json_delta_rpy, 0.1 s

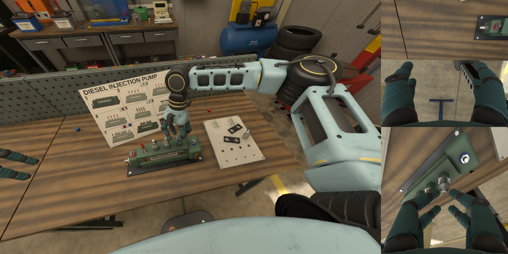R 412 -21 185, -19 16 -97, -64 -77 0, 15, tips 18 -16 131, 19 16 131, -19 16 131, -19 -15 131. L 316 398 306, 0 0 -100, 0 -100 0, 112, tips 19 66 131, 19 -66 131, -19 -66 131, -19 66 131. Base. Head -13 52. Camera 127 -15 597, 60 -14 -78, -22 -98 0

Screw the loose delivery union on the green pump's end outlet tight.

{"right": {"position": {"x": 0.4, "y": -0.6, "z": -0.6}, "rotation": {"roll": 0.1, "pitch": 0.1, "yaw": 0.5}, "grip": 0.06, "thumb": {"thumb_x": 0.0, "thumb_y": 2.5, "thumb_z": 0.0}, "index": {"index_x": 0.0, "index_y": -2.4, "index_z": 1.0}, "middle": {"middle_x": 0.0, "middle_y": -2.9, "middle_z": 0.0}, "ring": {"ring_x": 0.0, "ring_y": 2.9, "ring_z": 0.0}}}
